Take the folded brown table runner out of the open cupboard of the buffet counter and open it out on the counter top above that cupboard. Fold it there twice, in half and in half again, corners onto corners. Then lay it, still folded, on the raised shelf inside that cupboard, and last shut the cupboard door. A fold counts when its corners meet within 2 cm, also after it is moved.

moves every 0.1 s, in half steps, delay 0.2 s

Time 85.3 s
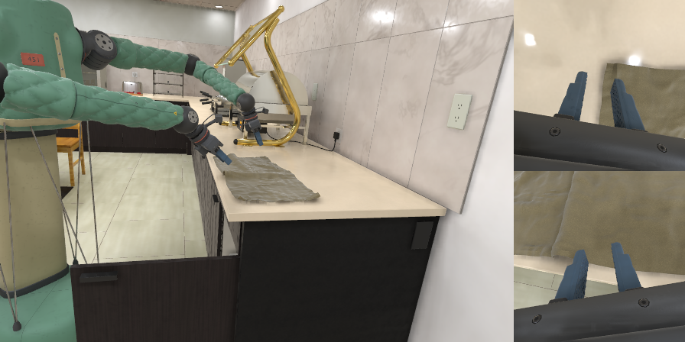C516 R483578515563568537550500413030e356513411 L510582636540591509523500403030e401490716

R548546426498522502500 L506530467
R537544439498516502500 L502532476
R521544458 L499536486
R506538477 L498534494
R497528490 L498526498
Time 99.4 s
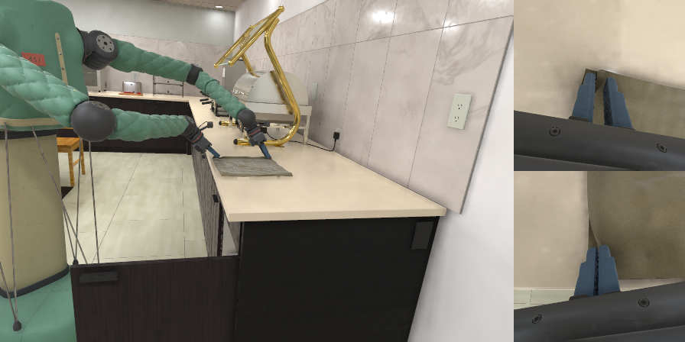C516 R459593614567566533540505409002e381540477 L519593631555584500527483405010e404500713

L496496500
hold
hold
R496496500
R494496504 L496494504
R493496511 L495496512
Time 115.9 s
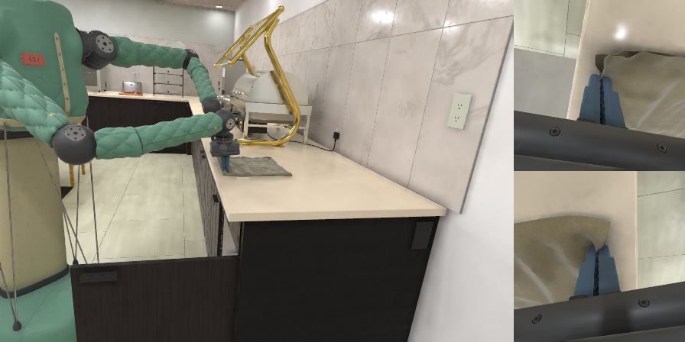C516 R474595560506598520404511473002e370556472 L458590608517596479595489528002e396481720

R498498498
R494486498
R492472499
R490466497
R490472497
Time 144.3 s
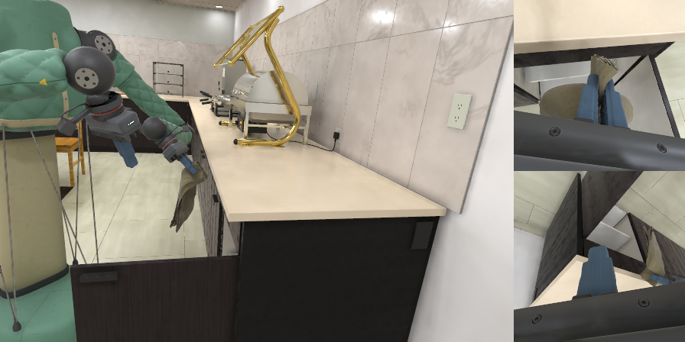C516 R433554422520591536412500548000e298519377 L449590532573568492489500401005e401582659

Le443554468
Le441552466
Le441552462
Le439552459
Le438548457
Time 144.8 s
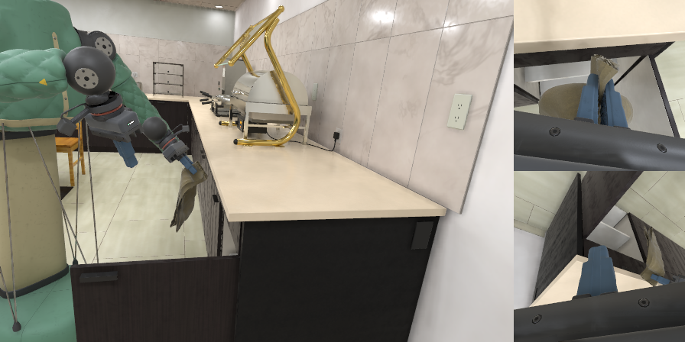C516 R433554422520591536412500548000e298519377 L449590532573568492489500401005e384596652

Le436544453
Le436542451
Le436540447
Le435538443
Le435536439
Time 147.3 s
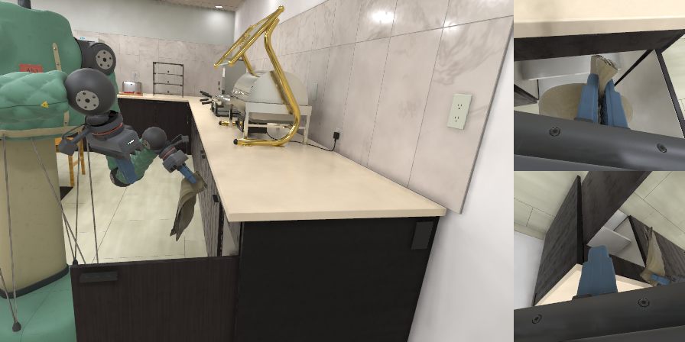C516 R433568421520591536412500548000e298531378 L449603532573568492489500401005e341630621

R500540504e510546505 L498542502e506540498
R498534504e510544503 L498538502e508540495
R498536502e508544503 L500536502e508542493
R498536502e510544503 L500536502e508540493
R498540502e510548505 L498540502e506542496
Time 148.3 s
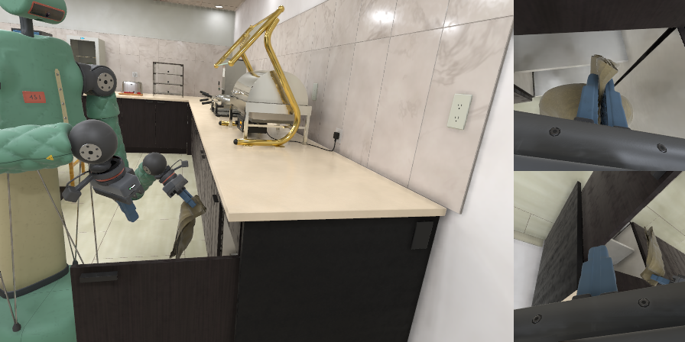C516 R433590422520591536412500548000e298554378 L449625532573568492489500401005e341652621

R498536502e508544503 L498538502e506540496
R500534502e510544503 L500536502e508540495
R500540502e510546503 L500540502e506540496
R500540502e508546503 L500540502e506542496
R498536504e508544503 L498536502e506540496
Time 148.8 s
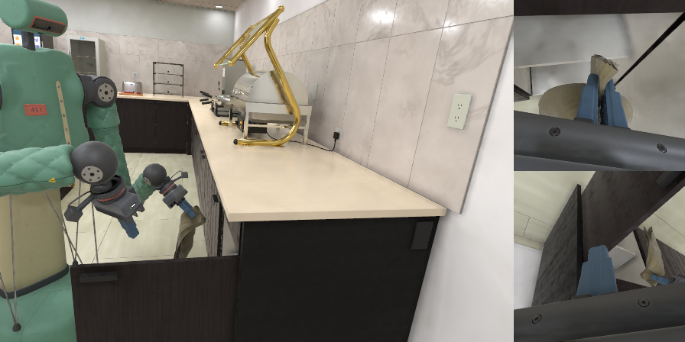C516 R433601422520591536412500548000e298565378 L449637532573568492489500401005e341663621

R498536504e508544503 L498536502e506540496
R498536502e508544503 L498538502e506540496
R500538502e508544503 L500540502e506540498
R500538502e508546503 L500540502e506540496
R500540502e508546503 L500540502e506540496
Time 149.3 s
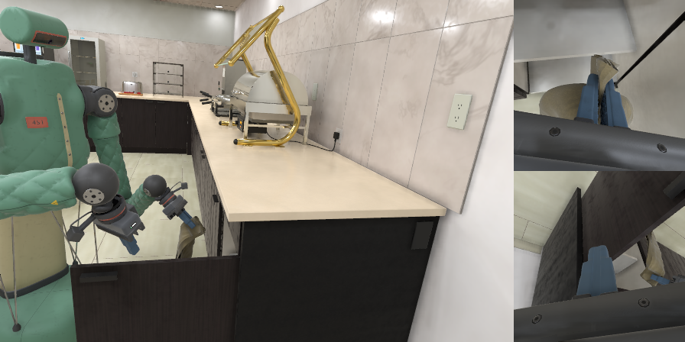C516 R433614422520591536412500548000e298576378 L449649532573568492489500401005e341675621

R498536502e508544503 L500536502e506540496
R498536502e508544503 L498536502e506540498
R498538502e508546503 L498540502e504542498
R500538502e508546503 L500540502e504540496
R500536502e508544503 L500538502e506540496
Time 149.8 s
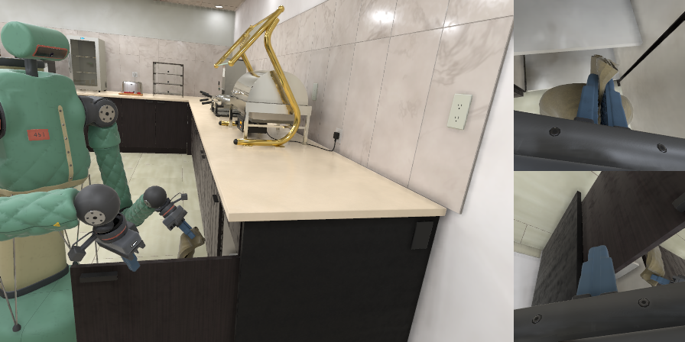C516 R432625422520591536412500548000e298587378 L449660532573568492489500401005e341686621

R500536502e508544503 L500536502e506540496
R498536502e508544503 L500536502e506540498
R498538504e508546503 L498540502e504542498
R500538502e508546503 L498540502e504542498
R500536502e508544503 L500538500e506542496
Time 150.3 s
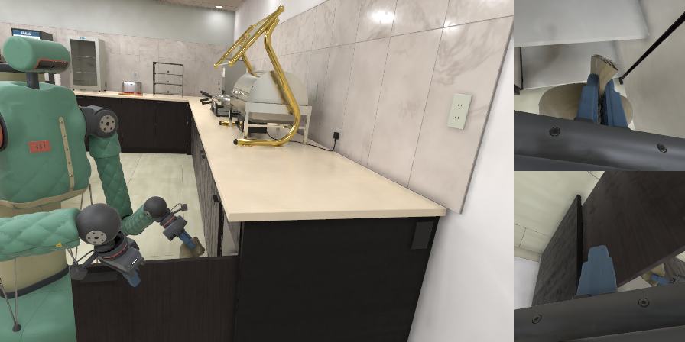C516 R432635422520591536412500548000e299599378 L449670532573568492489500401005e341697621

R498540502e506546504 L500540500e506542496
R498538502e506546504 L500538502e506542496
R500532502e508544503 L498534502e506542496
R500524502e508540503 L498526502e509540491
R500520502e508532503 L500520502e508530493
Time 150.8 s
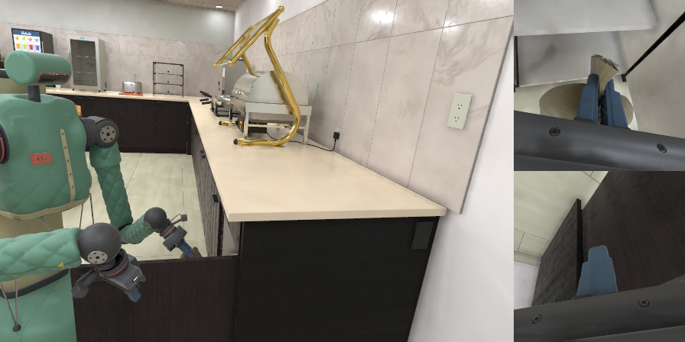C516 R433646422520591536412500548000e299610378 L449681532573568492489500401005e342708621

R500512502e506520504 L500514502e506518496
R498506502
R498502502
hold
hold
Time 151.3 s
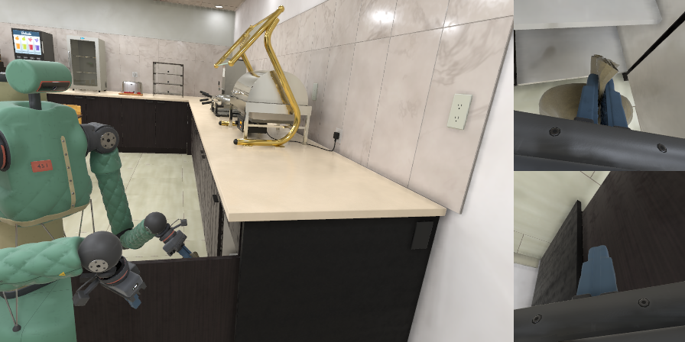C516 R432649422520591536412500548000e299614377 L449684532573568492489500401005e342713620

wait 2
L510502499502496500500
L522504498502492498500
L540508497500484498500
L556512496500478496500e524500446
L572516492500470496500
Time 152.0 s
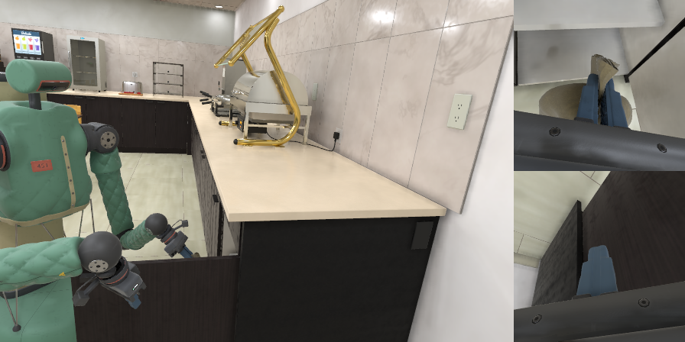C516 R433649422520591536412500548000e299614378 L452685532574567496494501400005e344713616

L580516492500466496500
L580516494502470496500
L578518500502474496500
L573518506500480496500e539488459
L571516513500488498500e538488471
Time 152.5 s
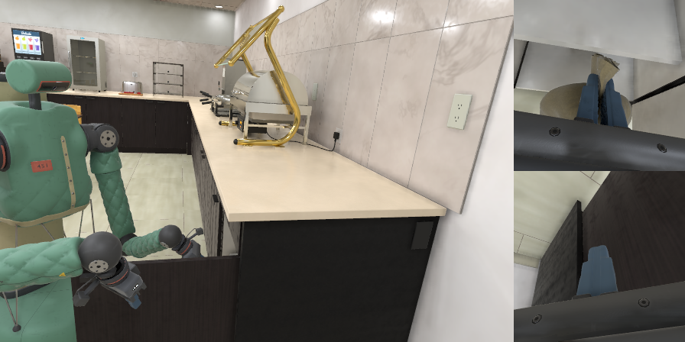C516 R433649422520591536412500547000e299614378 L472690530574565517521501402006e355711600

L569516517500494498500
L568516521
L564514519
L564514523
L562512523
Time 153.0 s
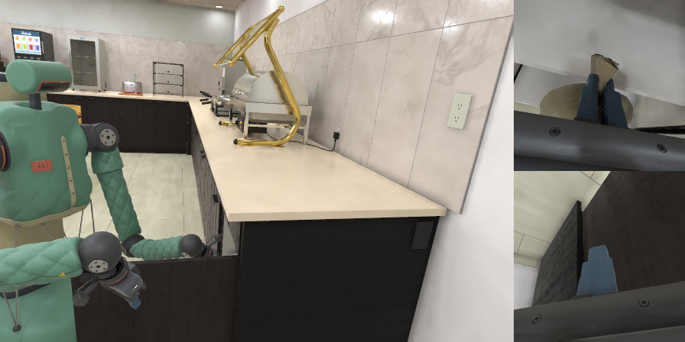C516 R433649422520591536412500548000e299614377 L492695533574564523529500404006e365708598

L562510521
L560508519
L558504520e536484493
L560502519
L560502517
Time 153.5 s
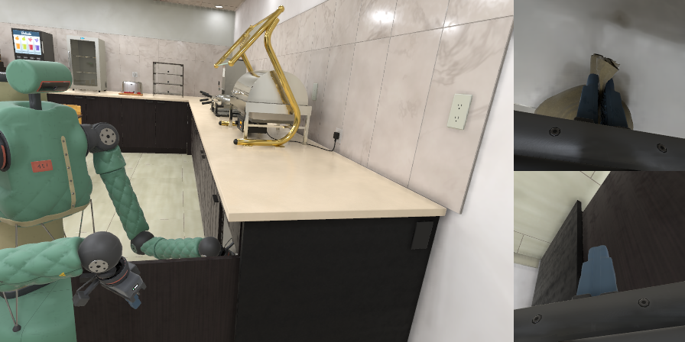C516 R433649422520591536412500548000e299614377 L509699539574564523529500404006e375705599

L558502520
L558502522
L558502520500500502500
L558502520
L558500520e539478489
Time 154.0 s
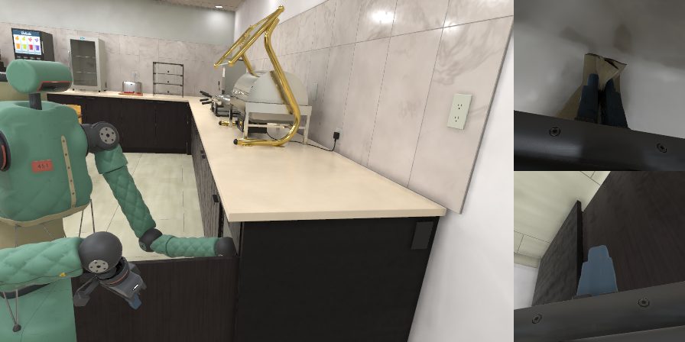C516 R433649422520591536412500548000e299614377 L527701544573564523530501404006e386699599

L560502519
L558502520
L558502520498500502500
L558502518
L558500520
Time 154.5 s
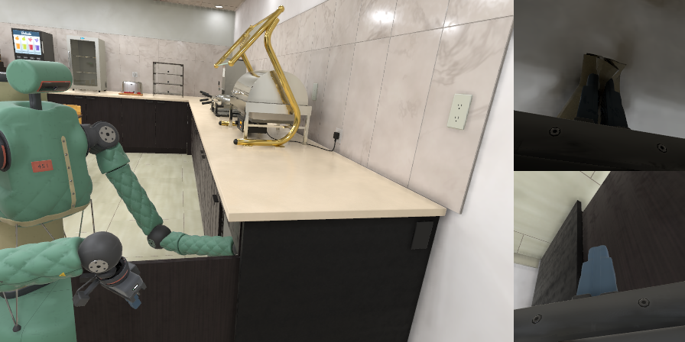C516 R433649422520591536412500548000e298614377 L541702549573565523529501404006e396693598

L556502520
L551502514500500502500
L547506510498500506500
L543506509497500508500
L539508507497500508500e538464473
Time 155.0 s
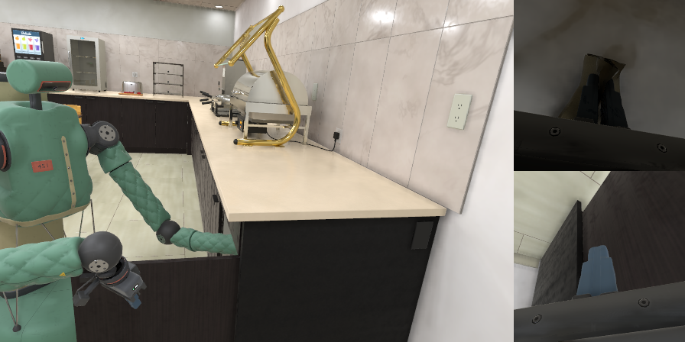C516 R433649422520591536412500548000e298614377 L558704553571567522529501404006e407685597

L535508505497500508500e536464471
L534510503497500510500e538462473
L530510504497500510500
L526510504497500510500
L522510504497500510500
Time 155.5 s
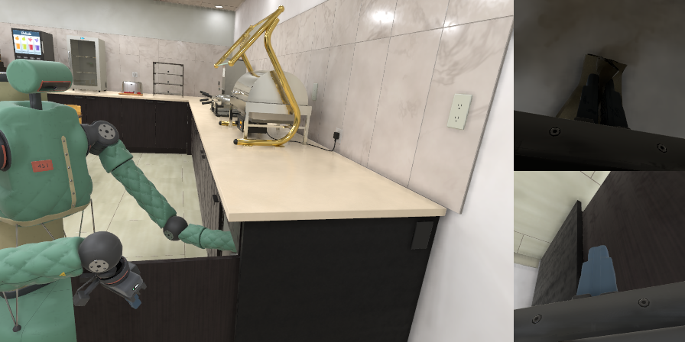C516 R433649422520591536412500548000e298614377 L567707555565573520529500404006e416677592

L515510507497500510500
L509510507497500510500
L507508508497500508500
L504508506499500508500
L502508504498498506500
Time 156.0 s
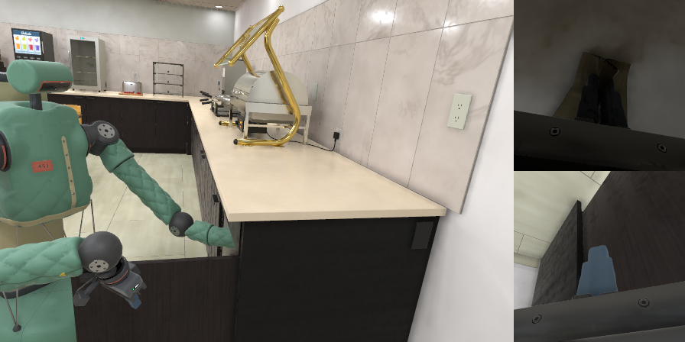C516 R433649422520591536412500548000e298614377 L573711556557580517529500404006e422670590

L502504504
L500504504500500502500
hold
hold
hold
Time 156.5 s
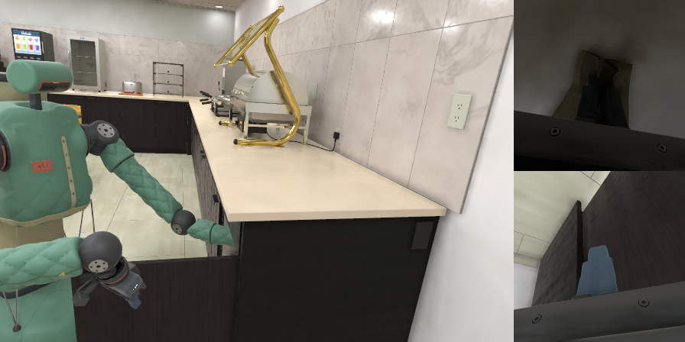C516 R433649422520591536412500548000e298614377 L573711557555582517529500404006e424668589

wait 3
L500506500500500500510
hold
L498506502500500500517
hold
L498506500500500500516
L498506500
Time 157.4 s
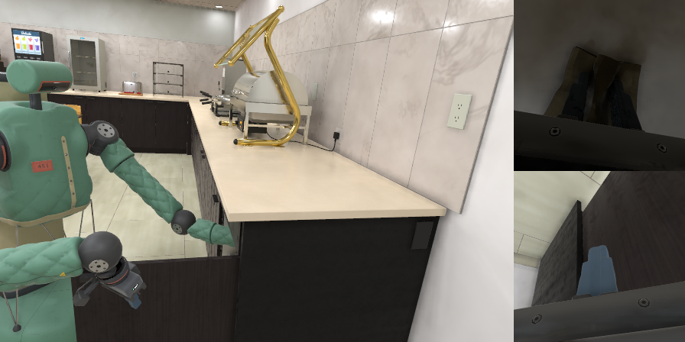C516 R433649422520591536412500547000e298614377 L573712557555582517529500404031e424668589

L498506500500500502516
hold
L498506500500500500516
hold
L496506502500500500515
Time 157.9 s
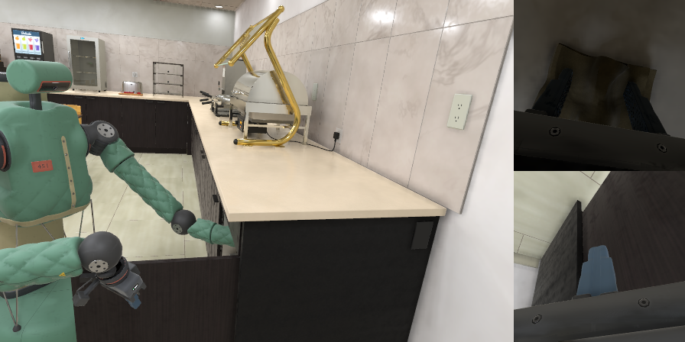C516 R433649422520591536412500548000e298614377 L573712557555582517529500404073e424668589

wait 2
L498506500
hold
L498504500
L496500500502500498500
L496488500503500492500
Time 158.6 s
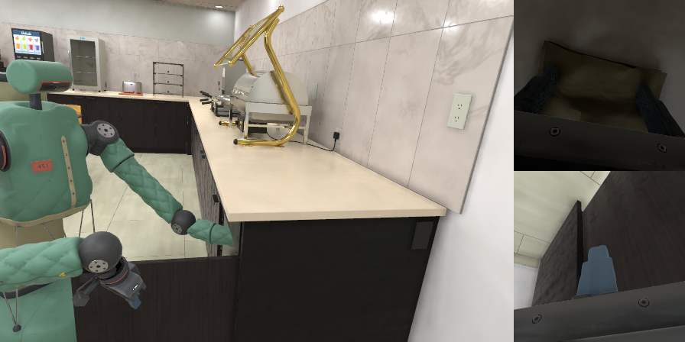C516 R433649422520591536412500548000e298614377 L573712557555582517529500404093e424668589

L494474500505500484500
L486460497506500477500
L477458494508500473500
L477462492508500475500
L479472494507500481500
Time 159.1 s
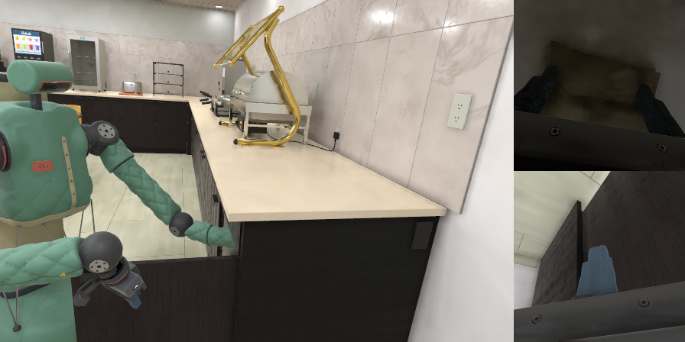C516 R433649422520591536412500548000e298614377 L570705556567571521529500404093e417676594

L490486497503500490500
L496494500
hold
hold
hold
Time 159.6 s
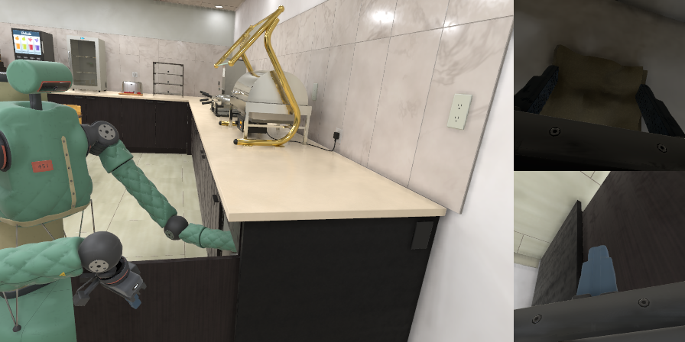C516 R433649422520591536412500548000e298614377 L568702555573564523529501404093e414679596

hold
L500498500
hold
hold
L500498502
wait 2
L501496492500500500479
L507496481500502500460e510486471
L512496467500502500460
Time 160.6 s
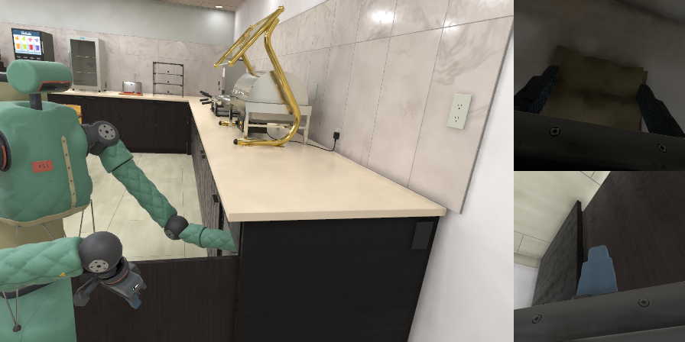C516 R433649422520591536412500548000e298614377 L569702554573564523529501404093e414679595

L516496453502504500460
L522494446502504500462
L522494446502504502463
L520494446502506502500
L518494448
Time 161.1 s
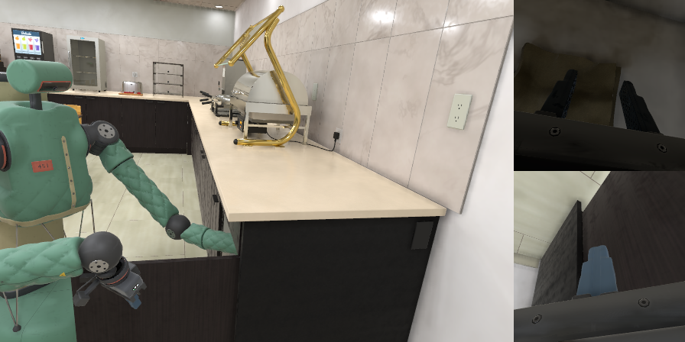C516 R433649422520591536412500547000e298614377 L574702540573564521526503403019e419672585

L513496463502502500500
L508494475502502500500
L503496490500502500500
hold
hold
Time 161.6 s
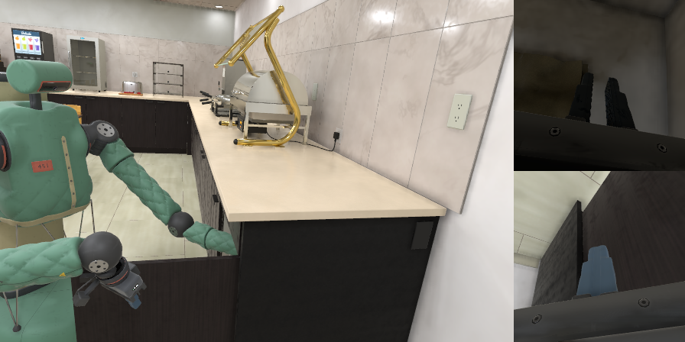C516 R433649422520591536412500548000e298614377 L577701533574564521524504403016e423666579

hold
L488496499500500500504
L474496498500500500508
L454496496
L439494493498500498504
L423496490e448554508
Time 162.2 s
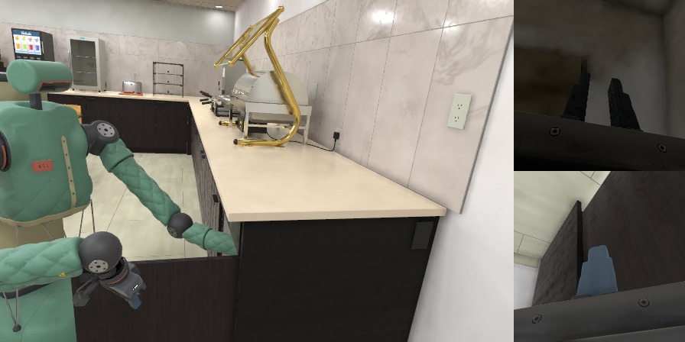C516 R433649422520591536412500548000e298614377 L572701532574564520524504403024e419671581

L413496489498500498504e440556509
L409496489e441554511
L407496489500500500504e441550511
L407496487500500500500
L405496487498500498504
